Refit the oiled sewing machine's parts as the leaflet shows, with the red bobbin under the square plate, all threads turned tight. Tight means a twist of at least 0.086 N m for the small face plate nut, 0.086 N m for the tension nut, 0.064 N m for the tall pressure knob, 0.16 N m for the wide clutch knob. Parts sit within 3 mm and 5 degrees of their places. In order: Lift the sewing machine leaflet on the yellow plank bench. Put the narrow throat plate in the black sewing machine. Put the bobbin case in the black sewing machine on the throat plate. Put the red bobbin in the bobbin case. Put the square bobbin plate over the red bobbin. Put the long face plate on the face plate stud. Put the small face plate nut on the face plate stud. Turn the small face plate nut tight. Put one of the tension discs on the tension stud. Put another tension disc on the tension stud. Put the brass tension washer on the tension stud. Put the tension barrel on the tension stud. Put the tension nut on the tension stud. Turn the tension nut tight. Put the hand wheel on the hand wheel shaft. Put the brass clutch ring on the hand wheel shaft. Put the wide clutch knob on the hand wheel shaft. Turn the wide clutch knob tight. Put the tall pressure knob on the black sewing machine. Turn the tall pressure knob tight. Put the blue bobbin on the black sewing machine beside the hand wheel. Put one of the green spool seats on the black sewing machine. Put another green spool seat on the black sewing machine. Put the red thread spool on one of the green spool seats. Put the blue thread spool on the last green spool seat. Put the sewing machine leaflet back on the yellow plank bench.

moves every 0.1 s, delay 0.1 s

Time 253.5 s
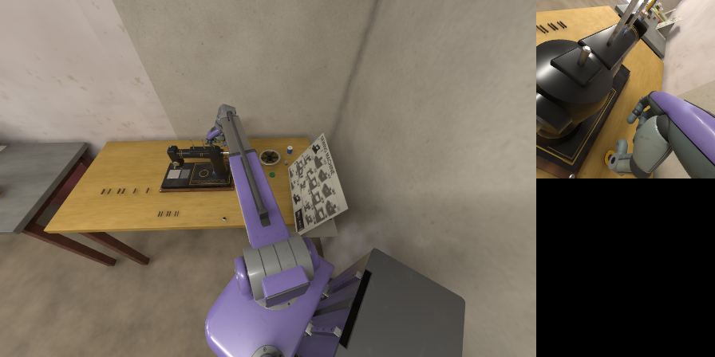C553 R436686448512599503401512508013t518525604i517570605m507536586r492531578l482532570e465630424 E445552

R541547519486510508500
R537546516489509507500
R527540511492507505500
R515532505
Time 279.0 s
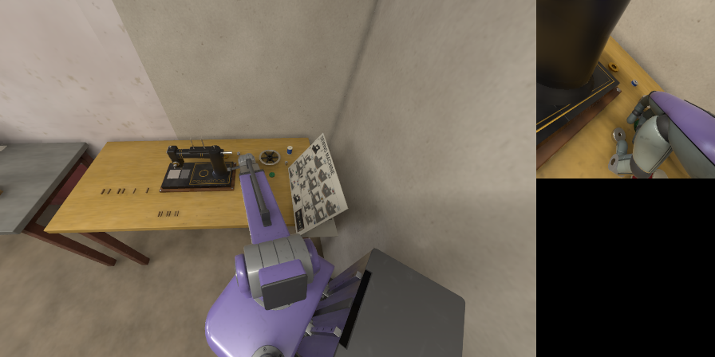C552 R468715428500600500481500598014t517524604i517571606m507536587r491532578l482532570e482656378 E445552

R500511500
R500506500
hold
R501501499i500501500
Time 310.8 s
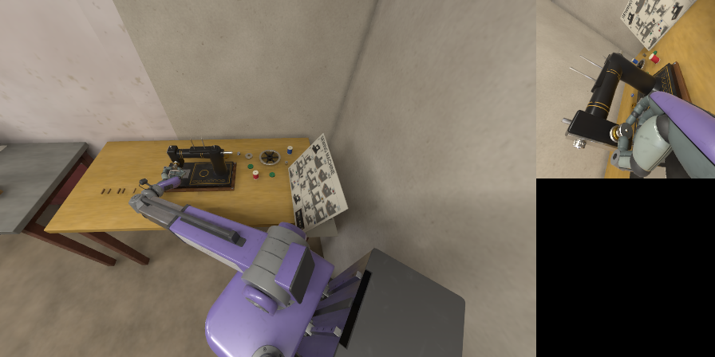C552 R386682409485497599595528515006t517530604i518566606m507536586r492532578l482532570e386670344 E445552

R501499500500500511500t501506497i502492496m500498496r500499496l501499497
R500499501500500520500t501509496i502489494r500499496l502499496
R500499500499500537500m500498496r500499496l502500496
R500498500498500553500t501509496i501489495m500498496r500499496l502500496
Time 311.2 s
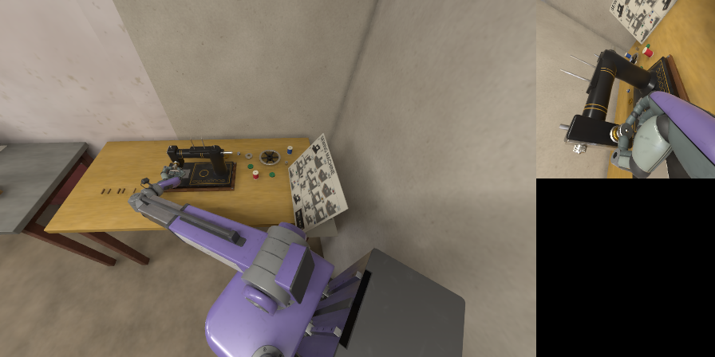C552 R386681409486494599590542515004t517531603i518565605m507535583r492531575l482531567e387667344 E445552

R500498500498500562500i502489495m500498496r500499496l501499496
R500498500498501564500t501509496m500499496r500499496l501499496
R500498500498500564500m500499496r500499496l500499496
R500497501498500563500t502510496m500499496r500499496
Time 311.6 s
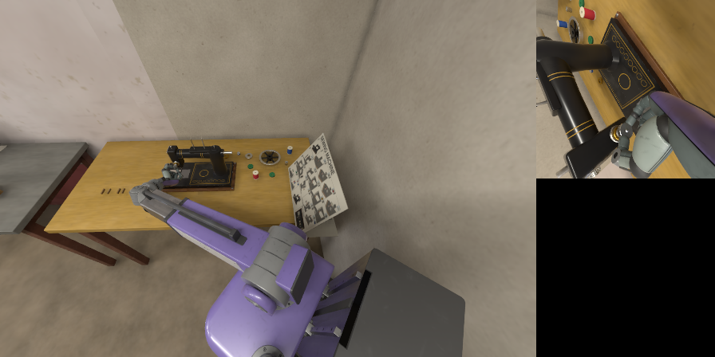C552 R385681409494487599534593515002t517531603i518564604m507532579r492529571l484530562e396656344 E445552

R501497501498500564500m500499496r500499496l500500498
R501497501498500562500m500500496r500499496l500501498
R502498501499499556500
R502499501499499548500
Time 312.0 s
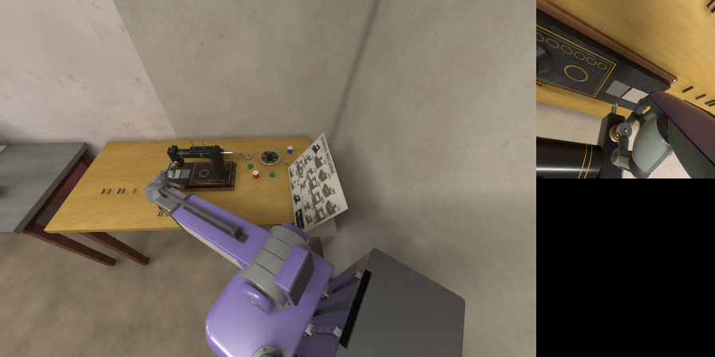C552 R386680409507488599452587514001t518531604i518564604m507532573r492528567l483530558e412653343 E445552

R502499501499499543500m500501498r500501498
R502499501499500542500
R502499501500500541500
R502499501500500543500m500500499r500500498
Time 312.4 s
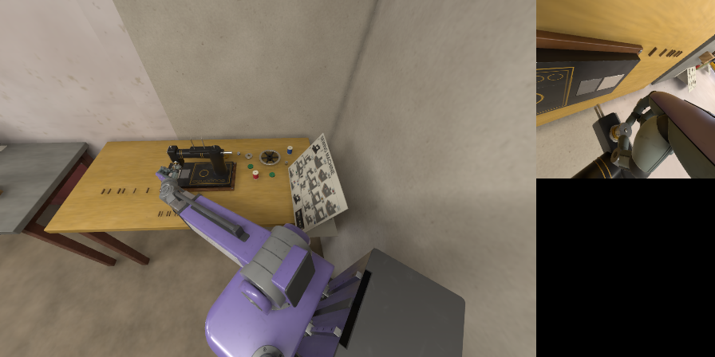C552 R386680409512495599410543513002t518531604i518564604m507533571r492528565l483531557e422658342 E445552

R502500501500500548500
R502499501499500554500
R501500501499499559500
R501500501500500562500
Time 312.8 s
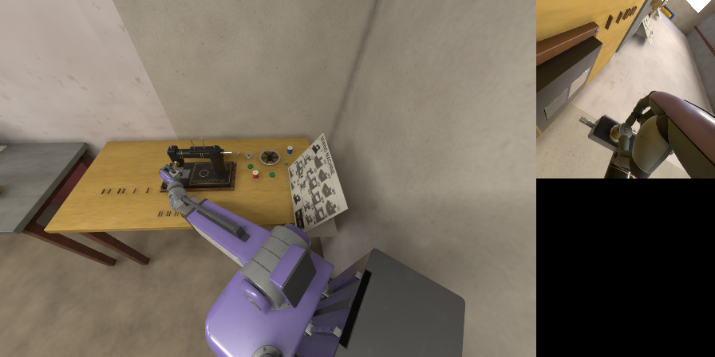C552 R387680409513504599403481514002t517531604i518564604m507533570r492528564l483531557e426669342 E445552

R501500501500500564500
R501500501500501564500t502510495i501491496l501500500
R501500501500501565500
R500501501499502565500
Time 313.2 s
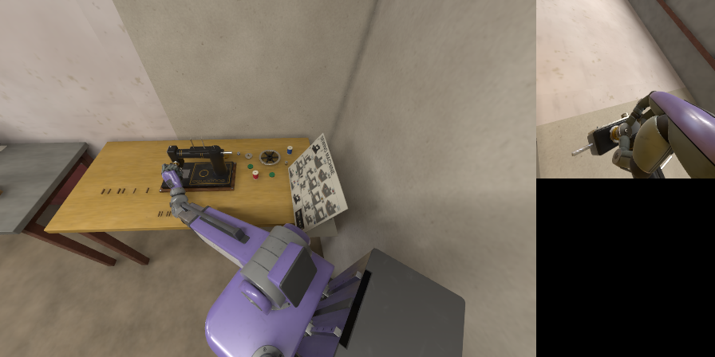C552 R387681409505514599450415514002t516531604i518563604m507533570r492528564l483531557e419683343 E445552

R500501501499502565500
R500500501499502564500
R500500501499502557500
R500500501499502545500t507510494
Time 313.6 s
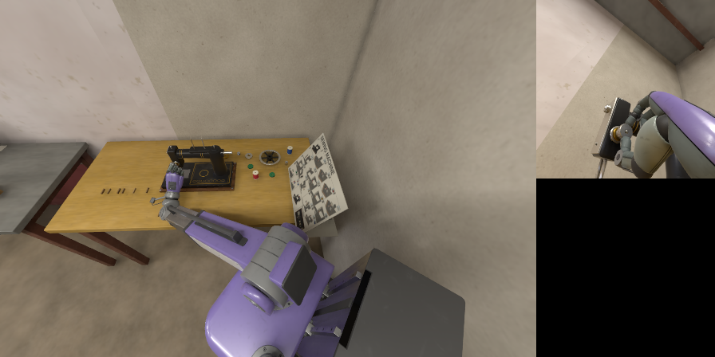C552 R387682409493514599533407516001t513532604i518563604m507533570r492528564l483531556e403689344 E445552

R501500501499502528500
R501499501500502513500
hold
hold
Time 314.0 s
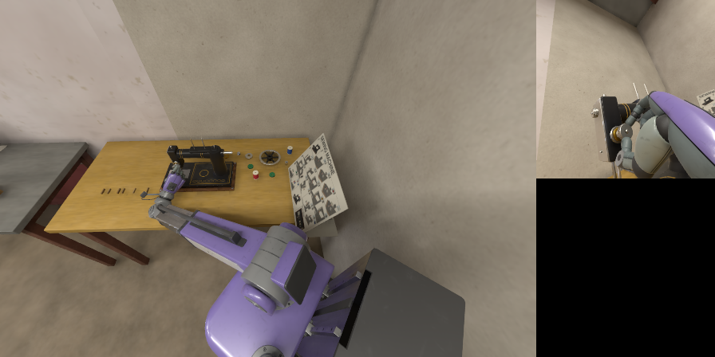C552 R386682409488510599569429516001t512532604i518564605m507533570r492528564l483531556e395687345 E445552

Ri501492497
R501499501500501500500t504504498i501496499
R501499501500501494500t500499500i500500499r500499500
R501498501500501485500i500501500r500499500
R501498501500500469500t500499500r500501500
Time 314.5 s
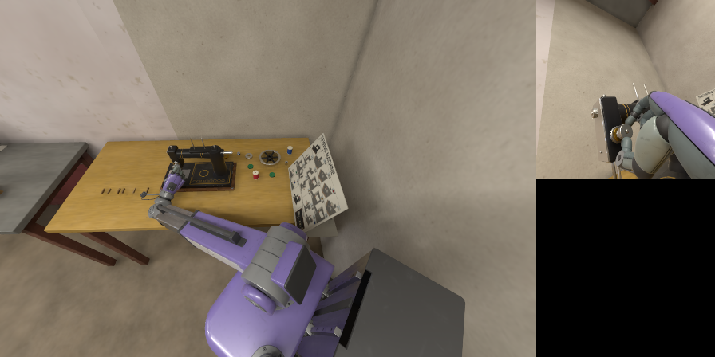C552 R386682409489510599567427515002t512532604i518564605m507533570r493528564l483531556e395687345 E445552

R501498501501500454500t500498500i499501500r500501500
R502498501501500445500t500497500i499502500
R502499500502500444500t499495501i499504500
R502498500502500451500t500496500r500500499
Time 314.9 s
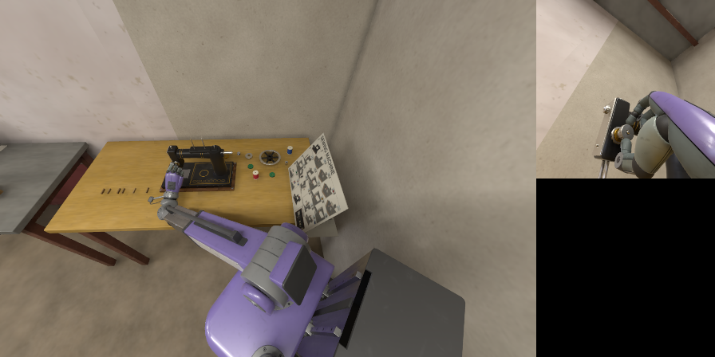C552 R386681410496515599519403515005t512529604i518566605m507533570r493529565l483531557e405689344 E445552

R502499500501500462500m500500502r500500501l500500501
R502499500500500478500t503500499m500501508r499501505l499500506
Rt504501500m500502509r499501506l500499507
Rt504501500m499502509l499501507
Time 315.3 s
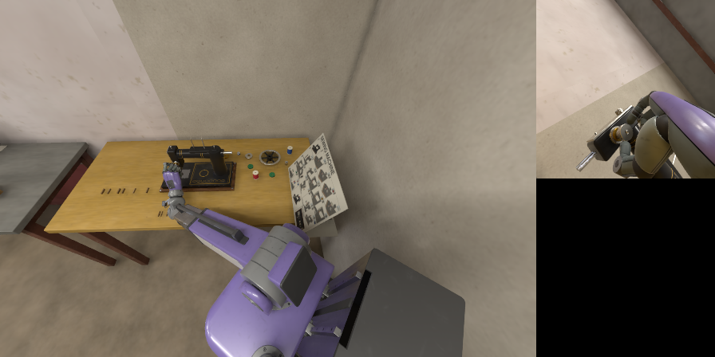C552 R387681410504514599467407514011t513525604i517569605m507533573r493529567l483531558e415686344 E445552

Rm500501504r500501503l500501504
Rm500501503r500501503
Rt501503500i500497500m500502506r499502506l500501507
Rt501505500i501495500r499501505l500501506
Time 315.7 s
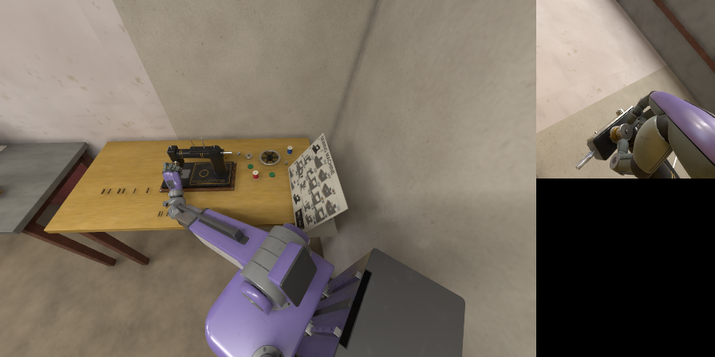C552 R387681410504514599466407514011t517526604i517569605m507534581r492530573l482531565e416685344 E445552

R501499500500500501500
Ri501495499
R500499500500500502500t500497500i500495499
R500499500500500503500t500498500i500499500
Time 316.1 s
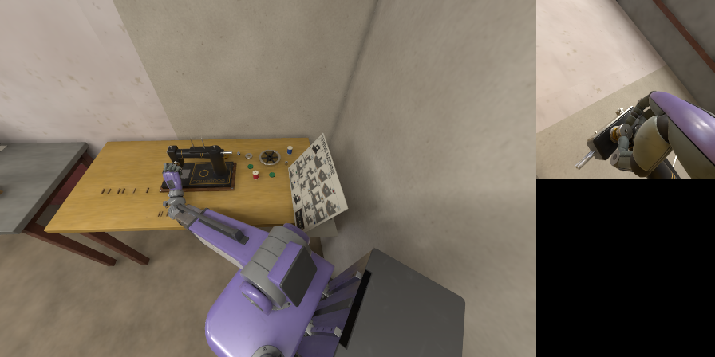C552 R387681409504514599466407514006t517530604i518564605m507536586r491531578l482532570e416686344 E445552

R501500500500500508500t501504498i501496498m500499499r500500498l501500499
R501500500500500515500t501510496i502491495m500498496r500499496l501499497
R501500500500500526500t501512495i502488493l502499496
R501500500499500539500m500498496r500499496l502499496
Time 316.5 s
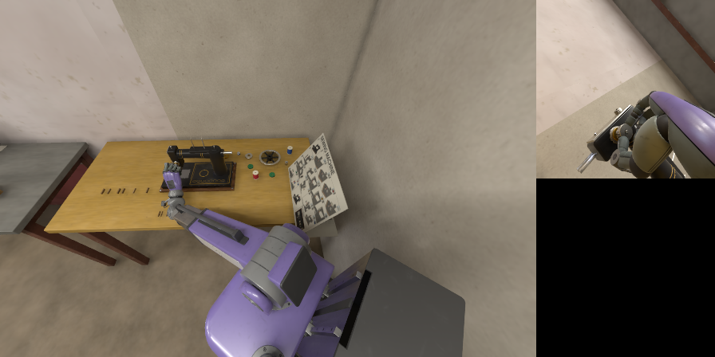C552 R387681409502514599476404514004t517530604i519563604m507535585r491531577l482532569e414687344 E445552

R501500501499500549500t503513495i502487493m500498496r500499496l502500496
R501500501499501553500t505513494m500499496r500499496l501499496
R501501501499501548500m500499496r500499496l501499496
R499500501499501542500t508513493m500499496r500499496l500500497
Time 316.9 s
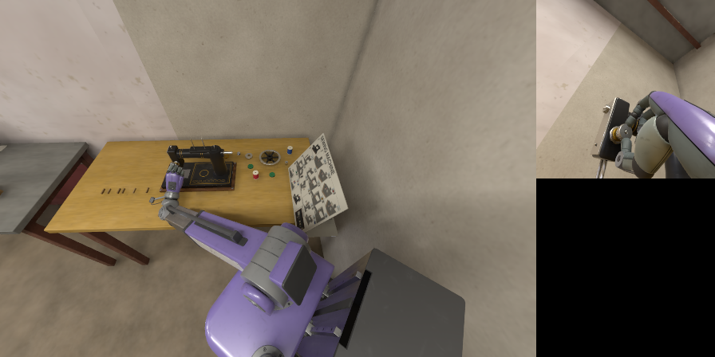C552 R387681409493514599534407515002t512531604i518562604m507533580r491530573l484531563e403689344 E445552

R498500501500501530500m500499496r500499496l500500498
R499499502500501516500m500499496r500499496l500500498
Ri502489495m500499496r500499496l500501498
hold
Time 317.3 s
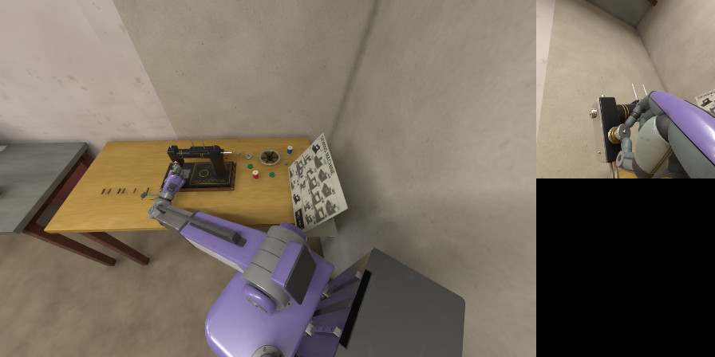C552 R387682409489510599569429515000t511532605i519561603m507532575r492528569l483530559e395687344 E445552

Rt510513492m500500497r500500497l500501499
Rt507510495i501492497m500501499
R498499503500500501500t503503498i501497499m500500501r500501500
Rt500499500i500501500r500500501l500499501
hold
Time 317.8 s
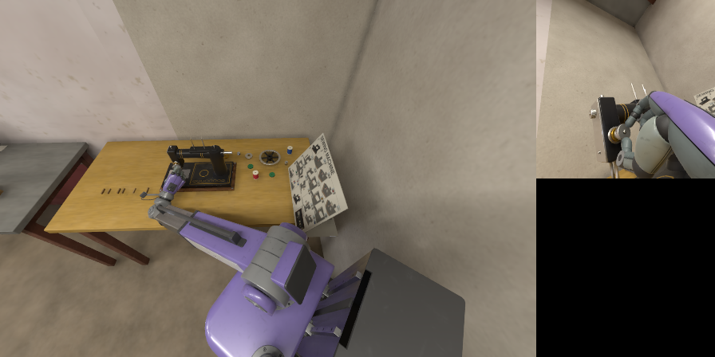C552 R387682409489510599569429515000t511532605i519562603m507532572r492528566l483531557e395687344 E445552

Rt500498500
R500499503t500498500i499501501
Rt500496500i499503501
Rt502494500i499507502m500501503r500500503l500500502
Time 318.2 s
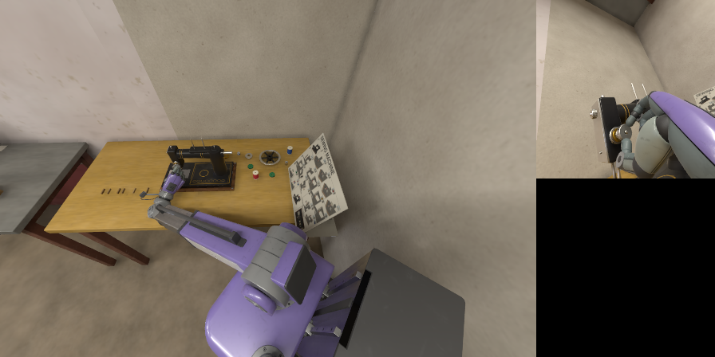C552 R386681409489510599570430515002t511530605i518563603m507531573r492528567l483530558e394687345 E445552

Rt504496500i499508502m500502507r500500504l500500505
Rt504498499m500503509r500503506l500501510
Rt504500499i500501500m499503509r500503507l500502510
R501499495i500499500m499503507
